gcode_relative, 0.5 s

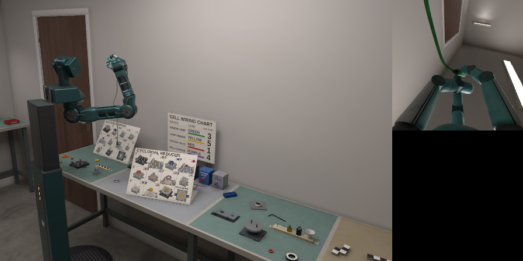R 352 20 1667, 4 97 23, -92 -6 40, 16, tips 0 22 125, 14 8 156, -10 6 153. Base. Camera -640 -1905 1805, 65 71 -28, 74 -67 3

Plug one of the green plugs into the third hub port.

G91 G1 X1.8 Y4.9 Z-29.4 A-0.8 B-0.4 C-0.8 S1.5
